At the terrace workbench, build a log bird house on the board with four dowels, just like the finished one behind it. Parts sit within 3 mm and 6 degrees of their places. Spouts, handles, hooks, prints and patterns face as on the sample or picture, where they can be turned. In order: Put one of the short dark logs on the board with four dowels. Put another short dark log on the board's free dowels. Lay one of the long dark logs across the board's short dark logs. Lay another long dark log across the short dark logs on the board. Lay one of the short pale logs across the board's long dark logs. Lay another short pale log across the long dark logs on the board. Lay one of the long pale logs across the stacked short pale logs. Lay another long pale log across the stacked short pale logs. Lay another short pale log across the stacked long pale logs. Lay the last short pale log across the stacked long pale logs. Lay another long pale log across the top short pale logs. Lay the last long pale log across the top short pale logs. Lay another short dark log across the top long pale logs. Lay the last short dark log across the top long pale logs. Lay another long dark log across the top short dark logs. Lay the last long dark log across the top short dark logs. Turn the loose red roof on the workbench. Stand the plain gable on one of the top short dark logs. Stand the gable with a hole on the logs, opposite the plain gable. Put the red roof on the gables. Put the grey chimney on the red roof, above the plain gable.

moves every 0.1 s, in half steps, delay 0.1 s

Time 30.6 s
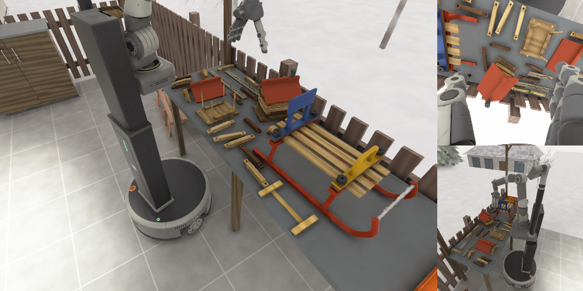C544 R534605522500600500432500573153t500408676i530590678m500590678r470590678e443503502

hold
R500506500
R500518500e500518500
R500534500e500536500
R500546500e500544500
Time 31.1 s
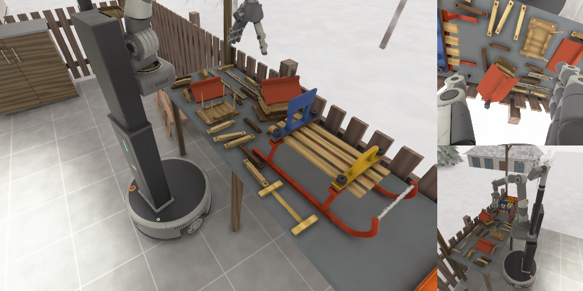C544 R534608522500600500432500573153t500408676i530590678m500590678r470590678e443505501

R500552500e502542498
R500548500e502542498
R500540500e500540500
R500534500e498538502
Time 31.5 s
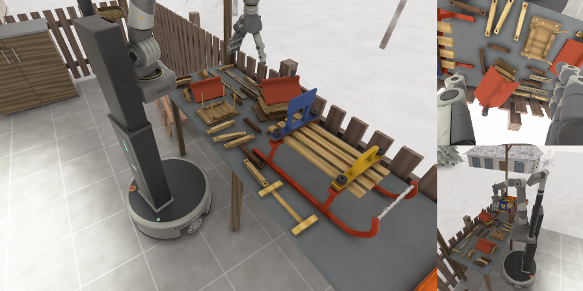C544 R534619522500600500432500573153t500408676i530590678m500590678r470590678e443514501

R500528500e496538501
R500514500e496526501
hold
hold
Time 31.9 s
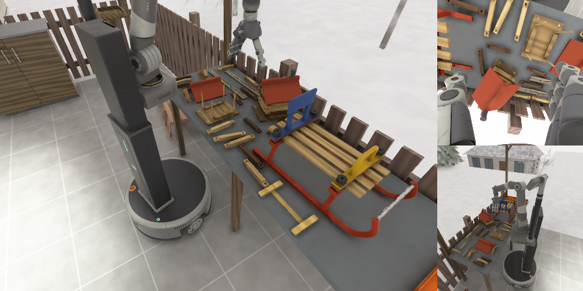C544 R534623522500600500432500573153t500408676i530590678m500590678r470590678e443522502

hold
hold
R499504504500504500500t500503500i500497500m500497500r500497500
R499506508500508500500t500511500i500489500m500489500r500489500
R498512514500514500500t500511500i500488500m500488500r500488500
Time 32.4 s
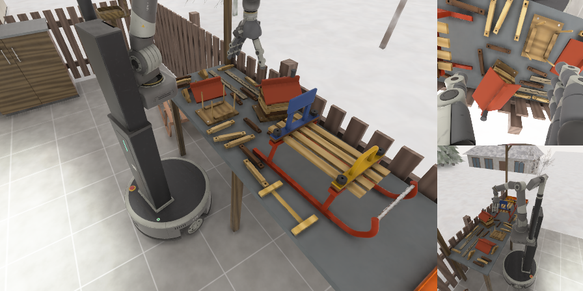C544 R534624522500600500433500574153t500408676i530589678m500589678r470589678e443522502

R497518520500520500500t500510499i500489499m500489499r500489499
R498524528500526500500t500508499i500490499m500490499r500490499
R497528534500532500500t500507500i500489500m500489500r500489500
R497532536500534500500t500506500i500488500m500488500r500488500
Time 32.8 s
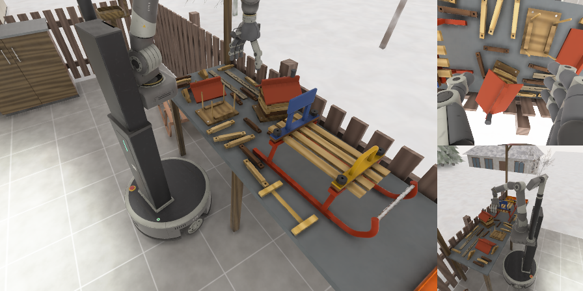C544 R533627527500600500444500583130t500421676i530574678m500574678r470574678e445522502

R497532536500534500500t500507500i500488500m500488500r500488500
R497532536500536498500t500508500i500488500m500488500r500488500
R497530536500536498500t500508499i500488500m500488500r500488500
R497530536502536500500t500509499i500488500m500488500r500488500
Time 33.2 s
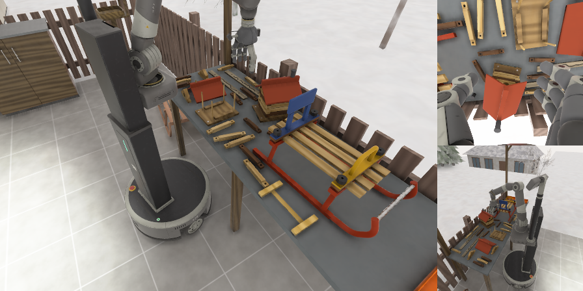C544 R533635535500600500469500595108t500429676i530560678m500560678r470560678e449524503

R497532534502536500500t500510500i500488500m500488500r500488500
R497532534500534500500t500510500i500488500m500488500r500488500
R495530536500534500500t500511500i500488500m500488500r500488500
R495530538500536500500t500511500i500488500m500488500r500488500
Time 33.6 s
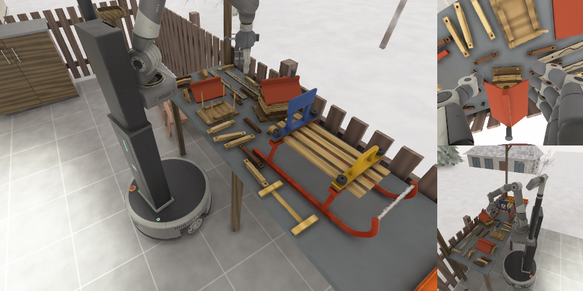C544 R532642542500600500496500600084t500439676i530546678m500546678r470546678e454525505

R497532536500536498500t500511500i500489500m500489500r500489500
R497532536500536498500t500512500i500495500m500495500r500495500
R497530536502536500500t500512500i500496500m500496500r500496500
R497530536502536500500t500512500
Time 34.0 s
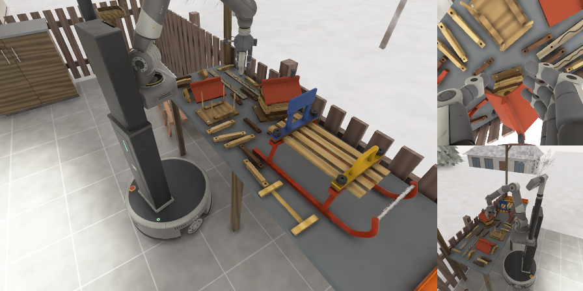C544 R531649550500600500524501597059t500451676i530533678m500533678r470533678e458527509

R497532536500534500500t500512500
R497530536500534498500t500506499i500496499m500496499r500496499
R497530536500536498500t500503500i500499500m500499500r500499500
R497530536500536500500t500506499i500497500m500497500r500497500
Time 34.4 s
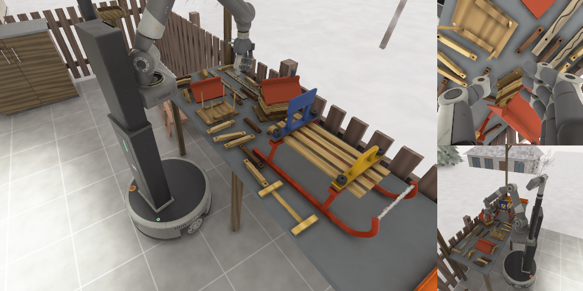C544 R531656559500600500549500587045t500463676i530531678m500531678r470531678e463530513

R497532536500536500500t500513497i500495499m500495499r500495499e524516517
R497532536500536498500t500502500i500501500m500501500r500501500
R497530534502534498500
R497530536502534500500
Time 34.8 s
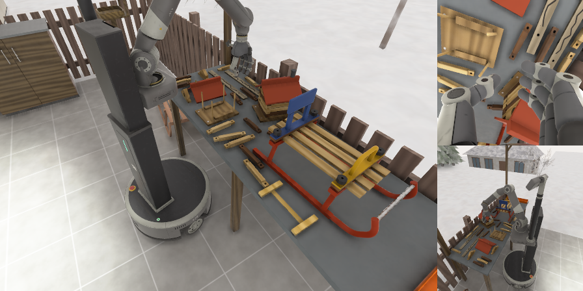C544 R530663566500600499571500570033t500471674i530528677m500528677r470528677e468533518

R497532536500536500500t500497501
R497536534500536500500
R496542532500532500500
R499558524500522498500
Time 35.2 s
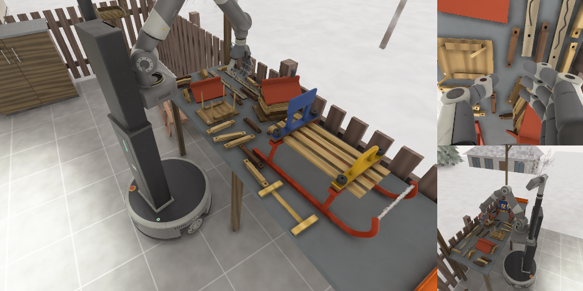C544 R529670574499600500588501548041t500467676i530531678m500531678r470531678e472537525

R500574514500512498500
R499576506502506500500
R500564500
R498544498
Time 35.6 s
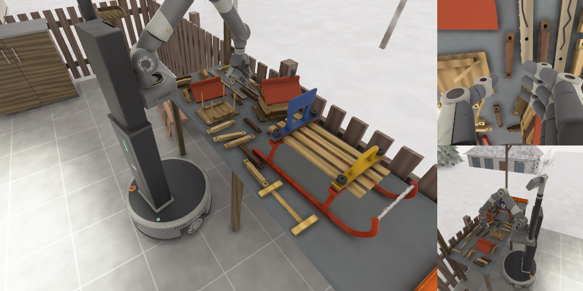C544 R529685578499600500593501537041t500467676i530531678m500531678r470531678e479544531

R498526500
R500510500
R500502500
hold
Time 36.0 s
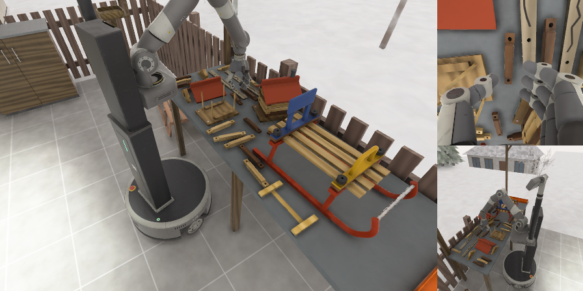C544 R529692578500600500593500537041t500467676i530531678m500531678r470531678e482548533

hold
R495510503t500503499i500499500m500499500r500499500
R493524505t500511497i500495499m500495499r500495499
R491546509t500503499i500499500m500499500r500499500
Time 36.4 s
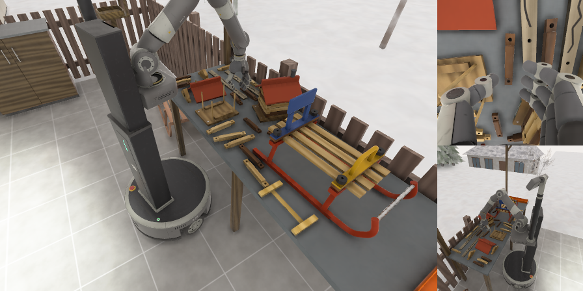C544 R528693578500600500593500537040t500468676i530531678m500531678r470531678e483548533

R491564509t500512497i500494499m500494499r500494499
R493570505t500498502i500499501m500499501r500499501
R496564501t500505500i500497500m500497500r500497500
R498546500t500495502i500501501m500501501r500501501
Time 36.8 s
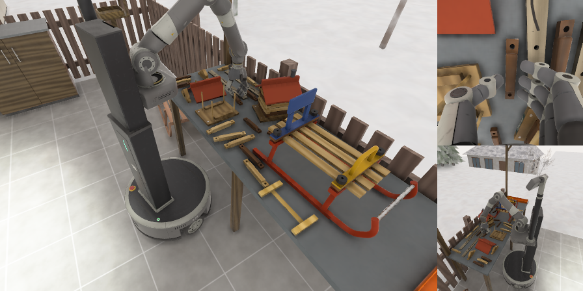C544 R527707580499600500593501537029t500475674i530527678m500527678r470527678e487555538

R500528500t500496501
hold
R500502500
R500500500
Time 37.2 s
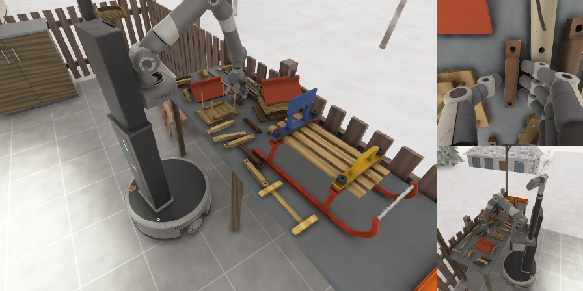C544 R527712580500600500593500537033t500471676i530527678m500527678r470527678e490560541

hold
Rt500504500i500496500m500496500r500496500
Rt500510500i500490500m500490500r500495500
Ri500495500m500495500r500495500
Rt500505500i500494500m500494500r500495500
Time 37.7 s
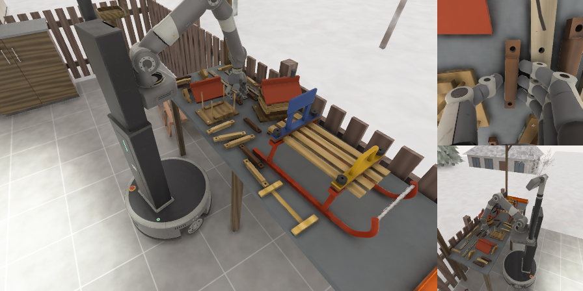C544 R527712580500600500593500537023t500476676i530522678m500522678r470524678e490560541

Rt500499500i500499500m500499500r500495500
Rt500505498i500497499m500496499r500497499
Rt500516494i500492497m500492497r500494497
Rt500526489i500488495m500487495r500490496
